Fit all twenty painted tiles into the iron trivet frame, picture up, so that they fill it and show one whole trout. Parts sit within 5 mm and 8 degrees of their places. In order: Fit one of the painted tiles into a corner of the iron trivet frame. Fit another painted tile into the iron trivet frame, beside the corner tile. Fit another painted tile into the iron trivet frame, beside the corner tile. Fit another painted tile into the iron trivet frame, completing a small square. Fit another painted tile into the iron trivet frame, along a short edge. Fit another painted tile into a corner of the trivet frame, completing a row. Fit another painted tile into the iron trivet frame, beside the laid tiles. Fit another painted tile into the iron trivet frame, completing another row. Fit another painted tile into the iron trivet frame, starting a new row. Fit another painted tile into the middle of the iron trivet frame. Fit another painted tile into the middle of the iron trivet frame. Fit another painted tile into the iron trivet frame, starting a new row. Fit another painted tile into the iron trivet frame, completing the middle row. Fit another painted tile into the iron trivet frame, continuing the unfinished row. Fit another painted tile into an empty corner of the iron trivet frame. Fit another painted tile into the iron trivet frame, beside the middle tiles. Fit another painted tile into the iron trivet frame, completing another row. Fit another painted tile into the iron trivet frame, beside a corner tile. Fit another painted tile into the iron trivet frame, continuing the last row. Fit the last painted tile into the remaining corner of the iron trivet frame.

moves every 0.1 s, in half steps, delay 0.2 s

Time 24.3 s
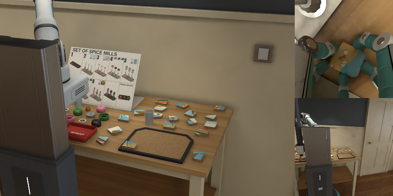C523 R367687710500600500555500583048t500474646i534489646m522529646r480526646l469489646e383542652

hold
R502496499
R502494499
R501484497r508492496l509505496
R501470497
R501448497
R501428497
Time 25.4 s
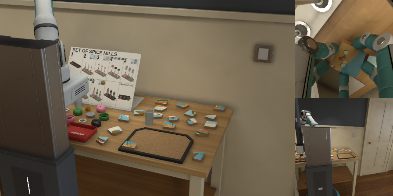C523 R367669710500600500555499583048t500474646i534489646m522529646r481527646l468490646e386530642

R517412486t500506498i489506496l509504497
R537416472
R562434453499502503500
R584458438499504503500
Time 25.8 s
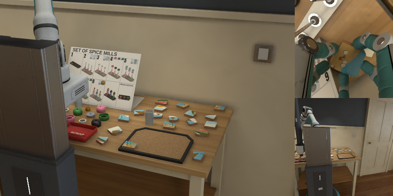C523 R370650709500600500555499583048t500474646i534489646m522529646r481527646l468490646e390520631

R595486430499504503500
R597506426
R598516423498502501500
R597518422499504503500
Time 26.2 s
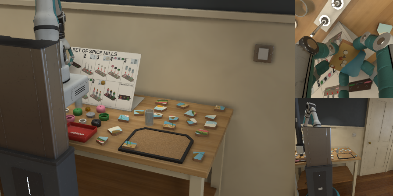C523 R388643695498600501557501582048t500474646i534489646m522529646r481527646l468490646e399512618

R597520422501504502500
R596520420500504500500
R592520418498504501500
R591520416
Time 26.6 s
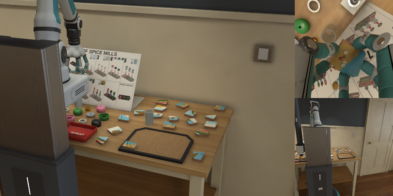C523 R410647678496600501559502580048t500474646i534489646m522529646r481527646l468490646e406509609

R589520415500502500500
R588520413500504500500i488507495
R586522410497504499500
R585522408497504499500
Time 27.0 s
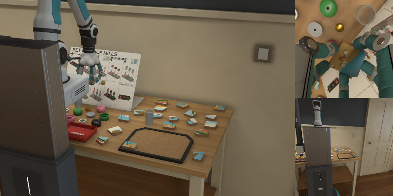C523 R427652662494600501561503579048t500474646i534489646m522529646r481527646l468490646e410508604

R582522408498502501500
R580524404499502503500
R576524402499504503500
R575524400499504503500
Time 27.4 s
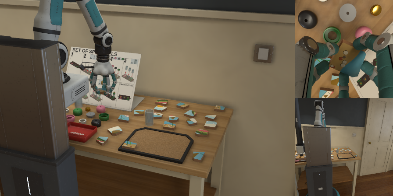C523 R445657642492600501563504578048t500474646i534489646m522529646r480527646l468490646e416508600

R572524400499504503500r509492496l508504497
R571524398
R569526395498502501500
R566526394498504501500
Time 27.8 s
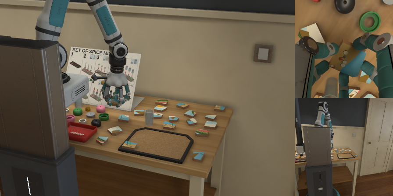C523 R463663617488599502565506576048t500474646i534489646m522529646r481527646l468490646e430510595

R563526394498504501500
R562526392498502501500
R562526392497502502500
R560526393497502502500
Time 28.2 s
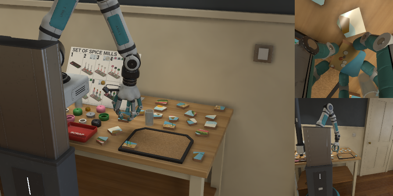C523 R476668597487599503567507574048t500474646i534489646m522530646r481527646l468490646e441514589

R557526396498502501500
R552526402498504501500
R538526428
R524524457
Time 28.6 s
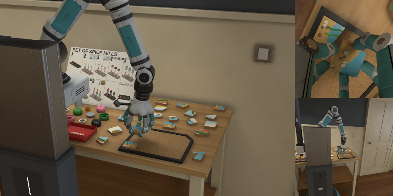C523 R489674574485599503568508573048t500474646i534489646m522530646r481527646l468490646e453521577

R512514482497500499500
R504504495t500504498l508505497
hold
hold
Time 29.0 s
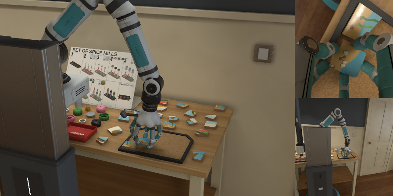C523 R494679562484599503569509572048t500474646i534489646m522530646r481527646l468490646e459526571

hold
hold
R498498504
hold
R498500504
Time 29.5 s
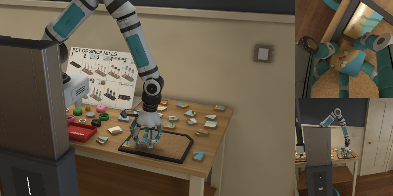C523 R495679562484599502569509572048t500474646i534489646m522530646r481527646l468490646e459526571

hold
R498498501m492489495r510493496l507504497
hold
R497500499500502500500
R498504497500504500500
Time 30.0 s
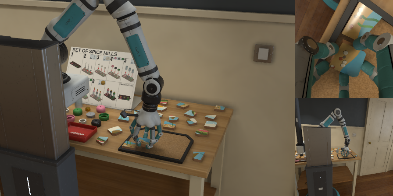C523 R495679563484599502569509572048t500474646i534489646m522529646r481527646l468491646e459527571

R498510497500504500500
R497516499
R497518499
R500514500
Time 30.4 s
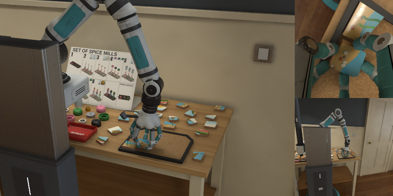C523 R494682562484599503571509570048t500474646i534489646m522529646r481527646l468491646e461528570

R498508501
R494502502
R493498500
hold
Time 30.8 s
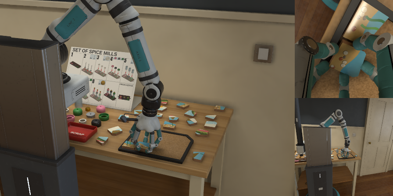C523 R494684562484599503571509570048t500474646i534489646m522529646r481527646l468491646e462529570

hold
hold
R498500501500502500500t500502499i494504498m495495498r505496498l504502499
Rt500501500i499500500m500499500r500499500l501500500
Rt500499500i501500500m501500500r500501500l499500500
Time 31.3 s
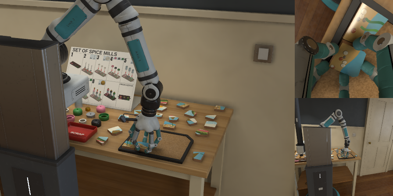C523 R494684562484599503571509570048t500474646i534489646m522529646r481527646l468491646e462529570

Rm501500500r500501500
Rt500499500i501500500m500500499l499500500
Rt500498500i501500500m500501500r500501500l498499500
Rt500495500i505499500m502504500r497504500l494498500
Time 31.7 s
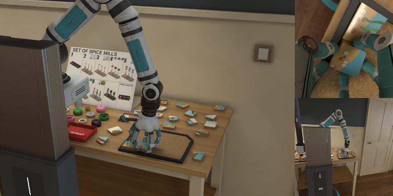C523 R494684562484599503571509570052t500472646i536489646m524531646r480529647l467490646e462529570

R498498501t500487500i510497500m505508500r494508499l489496500
Rt500488501i511496501m504507500r495506500l487495501
Rt500491501i505498501m502503500r497503500l488495501
Ri500499500l491496501
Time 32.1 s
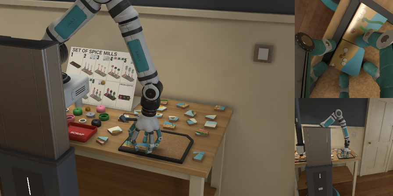C523 R494684562484599503571509570069t500461646i544486646m527537646r475535646l460487646e462529570

Ri498501500m499498500r500499500l493497501
Ri497501500m498498500
Ri497501500m498497500
Ri497501500l497499501
Rl497499502
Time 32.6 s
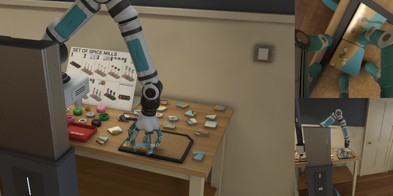C523 R494683562485599503571509570070t500458647i543486646m526536646r475535646l454485646e462529570

Rl498500502
R497494499
R497484499l498500501
R495470511500506500500l502501500
R490460528499516498500l505502499
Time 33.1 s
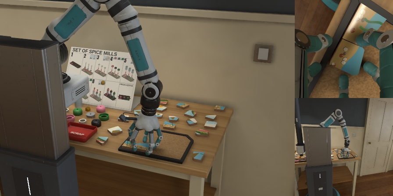C523 R493682562484599503571509570069t500458647i541487646m525535646r475535646l453485648e460528570

R480462555495532496500l506502499
R468470587492550496500
R461478606491562497500
R461484609492564496500
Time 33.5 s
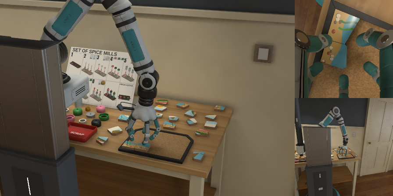C523 R489674574488599502586510550069t500458647i541487646m525535646r475535646l458486647e452521578

R461486606494564495500
R462486604494564495500
R462488604494562495500
R464492600497560495500
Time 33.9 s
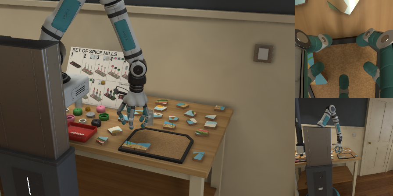C523 R481671598492600500600508502069t500458647i541487646m525535646r475535646l459487647e444516590

R466496596498558494500
R467508593499558496500
R467528590499556496500
R471540585499552496500
